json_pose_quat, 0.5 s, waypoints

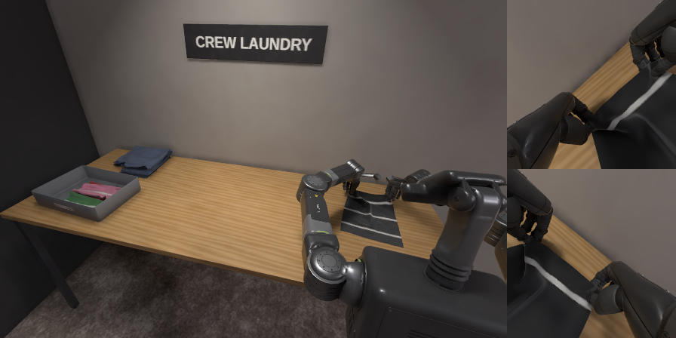R 755 -85 38, 2 7 -100, 99 16 4, 0, tips 15 48 120, 19 58 125, 5 55 124, -13 51 122, -28 54 109. L 754 83 37, 2 -7 -100, -99 16 -3, 0, tips 10 -52 119, 18 -55 125, 3 -59 128, -12 -49 122, -28 -51 109. Base. Camera -339 292 733, 83 25 -50, 30 -95 2
{"right": {"position": [0.755, -0.085, 0.038], "rotation": [0.015, -0.649, -0.760, -0.036], "gripper": 0.000, "thumb": [0.015, 0.048, 0.120], "index": [0.019, 0.058, 0.125], "middle": [0.005, 0.055, 0.124], "ring": [-0.013, 0.051, 0.122], "little": [-0.028, 0.054, 0.109]}, "left": {"position": [0.754, 0.083, 0.037], "rotation": [0.016, 0.649, -0.760, 0.036], "gripper": 0.000, "thumb": [0.010, -0.052, 0.119], "index": [0.018, -0.055, 0.125], "middle": [0.003, -0.059, 0.128], "ring": [-0.012, -0.049, 0.122], "little": [-0.028, -0.051, 0.109]}, "base": [0.000, 0.000, 0.000]}

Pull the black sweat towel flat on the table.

{"right": {"position": [0.754, -0.086, 0.034], "rotation": [0.010, -0.648, -0.760, -0.032], "gripper": 0.007, "thumb": [0.015, 0.034, 0.125], "index": [0.021, 0.059, 0.125], "middle": [0.004, 0.059, 0.125], "ring": [-0.013, 0.060, 0.122], "little": [-0.028, 0.061, 0.109]}, "left": {"position": [0.754, 0.084, 0.034], "rotation": [0.013, 0.649, -0.760, 0.034], "gripper": 0.007, "thumb": [0.015, -0.035, 0.124], "index": [0.021, -0.058, 0.125], "middle": [0.004, -0.058, 0.125], "ring": [-0.012, -0.057, 0.122], "little": [-0.028, -0.058, 0.109]}}
